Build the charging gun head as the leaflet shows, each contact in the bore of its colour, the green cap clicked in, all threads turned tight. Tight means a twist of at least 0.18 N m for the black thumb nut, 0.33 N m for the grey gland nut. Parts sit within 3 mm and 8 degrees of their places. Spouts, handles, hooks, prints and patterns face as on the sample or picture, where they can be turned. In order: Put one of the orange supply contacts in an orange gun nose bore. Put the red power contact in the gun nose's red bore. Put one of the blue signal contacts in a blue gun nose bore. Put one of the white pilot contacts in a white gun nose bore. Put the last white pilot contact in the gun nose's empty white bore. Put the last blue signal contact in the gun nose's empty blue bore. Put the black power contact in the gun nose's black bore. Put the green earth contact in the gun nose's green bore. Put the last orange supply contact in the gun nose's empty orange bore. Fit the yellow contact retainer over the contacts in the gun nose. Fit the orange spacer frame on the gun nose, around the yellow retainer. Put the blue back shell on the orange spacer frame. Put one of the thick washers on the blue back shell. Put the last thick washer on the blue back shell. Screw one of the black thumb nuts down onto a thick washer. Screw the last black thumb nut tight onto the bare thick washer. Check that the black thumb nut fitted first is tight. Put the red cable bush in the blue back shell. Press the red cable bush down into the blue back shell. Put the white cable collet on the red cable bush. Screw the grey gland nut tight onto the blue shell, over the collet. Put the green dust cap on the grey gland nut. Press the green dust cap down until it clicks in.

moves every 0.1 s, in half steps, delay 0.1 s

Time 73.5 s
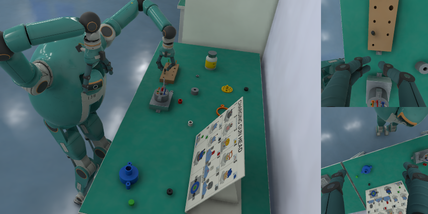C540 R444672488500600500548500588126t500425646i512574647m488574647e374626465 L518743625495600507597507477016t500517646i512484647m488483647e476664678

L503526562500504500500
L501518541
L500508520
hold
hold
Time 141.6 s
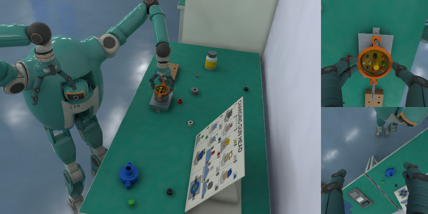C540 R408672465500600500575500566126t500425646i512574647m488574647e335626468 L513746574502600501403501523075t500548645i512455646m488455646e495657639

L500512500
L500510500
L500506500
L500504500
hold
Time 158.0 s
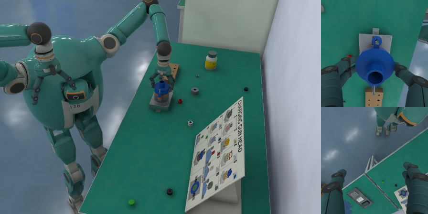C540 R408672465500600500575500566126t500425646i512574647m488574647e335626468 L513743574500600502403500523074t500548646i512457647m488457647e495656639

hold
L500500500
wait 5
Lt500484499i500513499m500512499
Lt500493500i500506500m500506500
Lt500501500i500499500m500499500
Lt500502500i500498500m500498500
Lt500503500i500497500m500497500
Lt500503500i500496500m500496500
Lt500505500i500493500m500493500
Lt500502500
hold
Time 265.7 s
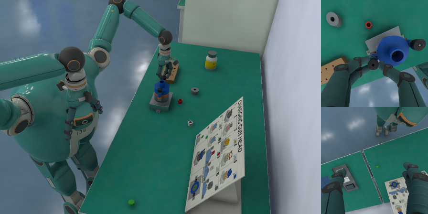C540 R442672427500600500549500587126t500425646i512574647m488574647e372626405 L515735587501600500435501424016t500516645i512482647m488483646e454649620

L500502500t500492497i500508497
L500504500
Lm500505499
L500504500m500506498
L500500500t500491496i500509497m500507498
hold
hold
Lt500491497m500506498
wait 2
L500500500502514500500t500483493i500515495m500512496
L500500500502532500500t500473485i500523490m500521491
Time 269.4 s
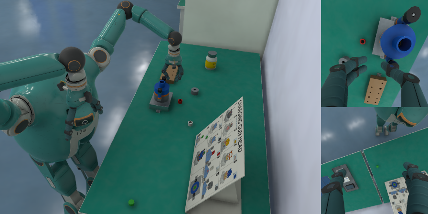C540 R442673427500600500549500587126t500425646i512574647m488574647e372626405 L526735584501600501400501506029t500522645i512476646m488476646e464656620

L470502488t500503501
L467500502t500504501
L469500513t500505501e470490507
L477500524t500505501
L488500534
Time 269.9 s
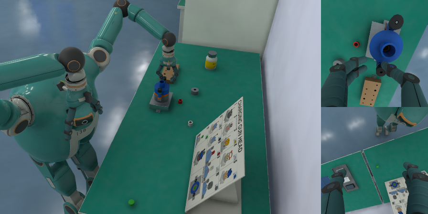C540 R441673427500600500549500587126t500425646i512574647m488574647e372626405 L518735584501600501400501506034t500527646i512476646m488476646e458653621

L499502536t500501500
L510502532
L522500522
L530500514t500498499
L532500502t500496499
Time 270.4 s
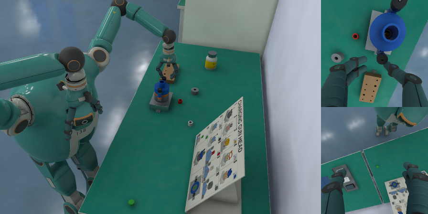C540 R441673427500600500549500587126t500425646i512574647m488574647e372626405 L521735592501600501400501506037t500530646i512476646m488476646e457653621

L532500490t500495499
L525500474t500494499
L515500462
L499500461t500499500
L486502467
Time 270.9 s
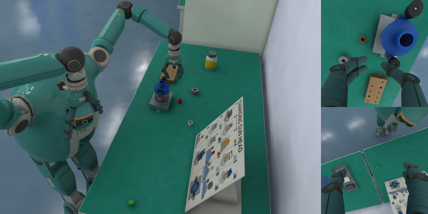C540 R442673427500600500549500587126t500425646i512574647m488574647e372626405 L527735586501600501400501506030t500523645i512476646m488476646e464656620

L476502477t500502501
L470500488
L467500502t500504501
L469502515
L477502524t500505501
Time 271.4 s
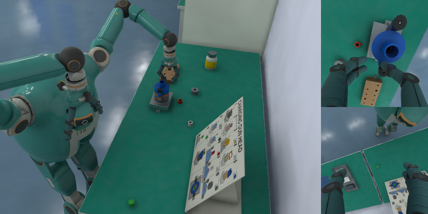C540 R441673427500600500549500587126t500425646i512574647m488574647e372626405 L519735583501600501400501506031t500524645i512476646m488476646e459654621

L488500534t500504501
L502502535
L511502530
L509500518t500499500
hold
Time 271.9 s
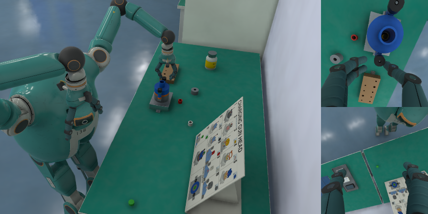C540 R442673427500600500549500587126t500425646i512574647m488574647e372626405 L519735591501600501400501506036t500529646i512476646m488476646e455652621

Lt500497499
hold
L504500501t500496499
L515500505
L525500507t500496499
L533500500
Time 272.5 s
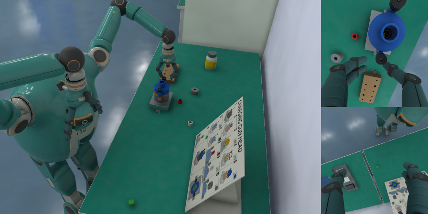C540 R441672427500600500549500587126t500425646i512574647m488574647e372626405 L520735592501600501400501506035t500528646i512476646m488476646e457653621

L533500488t500495499
L525500474
L514500466
L500500465
L488502467t500502500
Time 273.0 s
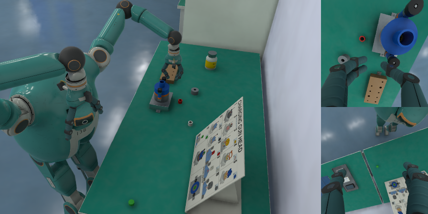C540 R442673427500600500549500587126t500425646i512574647m488574647e372626405 L527735587501600501400501506029t500522645i512476646m488476646e464656620

L476502477
L470500488t500504501
L469500502
L469502513t500505501
L477502524t500505501e470492507
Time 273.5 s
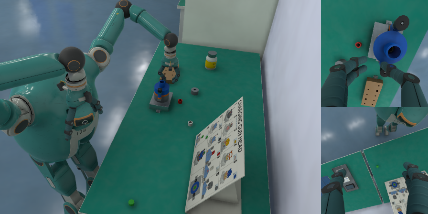C540 R442673427500600500549500587126t500425646i512574647m488574647e372626405 L520736583501600501400501506030t500523645i512476646m488476646e459654620

L488500534t500504501
L502500535
L510502532
L522502522t500499500
L530500514t500498500
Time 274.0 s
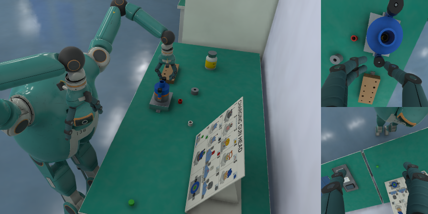C540 R441672427500600500549500587126t500425646i512574647m488574647e372627405 L519736591501600501400501505036t500529646i512476646m488476646e456653621

L532500502t500496499
L532500490
L525500474t500494499
L515500462
L499500459
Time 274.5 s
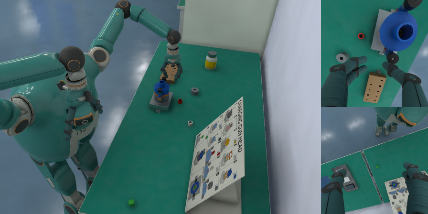C540 R442672427500600500549500587126t500425646i512574647m488574647e372627405 L527736588501600501400501506030t500523645i512476646m488476646e463656620

L486500465
L476502477
L470502488t500502500
L467502500t500503501
L469500513t500505501
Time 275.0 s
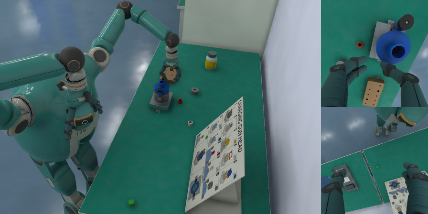C540 R442673427500600500549500587126t500425646i512574647m488574647e372627405 L521736582501600501400501506029t500522645i512476646m488476646e461655621

L477500524t500505501
L484502532
L487502526500494500500t500503500
L489500514500482500500t500501500
L491500502500446500500t500499500
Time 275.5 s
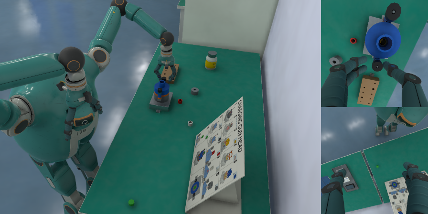C540 R441672427500600500549500587126t500425646i512574647m488574647e372627405 L516736587501600501400501502035t500528646i512476646m488476646e455652621

L496500499500412500500t500498500
L498500498500396500500e500496498
L498500498500398500500t500495500i500504501m500503501
L498500500500420500500t500494500m500504501
L500500500500450500500i500505500
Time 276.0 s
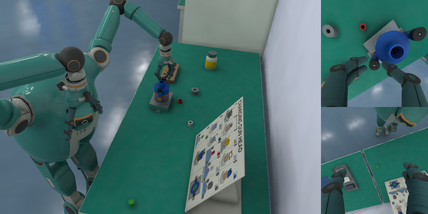C540 R442672427500600500549500587126t500425646i512574647m488574647e372626405 L515736587501600501429501430031t500525646i512477647m488476647e455650620

L500500500500474500500t500494500i500506500m500506500
L500500500t500494500i500506500m500506500
Lt500494500i500506500m500506500
Lt500500499i500506500m500506500
Lt500498499i500502499m500502499
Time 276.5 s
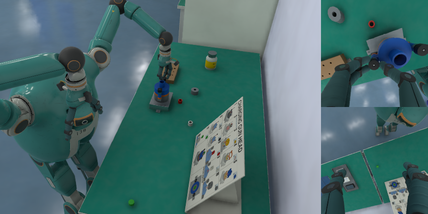C540 R441672427500600500549500587126t500425646i512574647m488574647e372626405 L515736587501600501442501419018t500519646i512483648m488484647e455649620

Lt500485494i500511496m500510496
Lt500472487i500519491m500518492
Lt500464480i500526487m500525488
L502500500500502500500t500466480
L502500500500512500500t500467481
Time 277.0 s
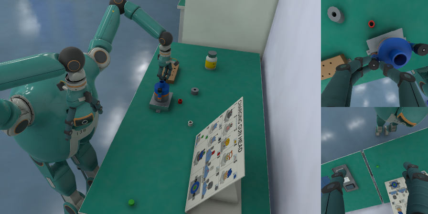C540 R441673427500600500549500587126t500425646i512574647m488574647e372626405 L515736587501600501442501419013t500516645i512485647m488486646e455650620

L502498500500528500500t500468481
L502498500500548500500
L502498500500564500500
L502498500498572500500
L502498500498574500500
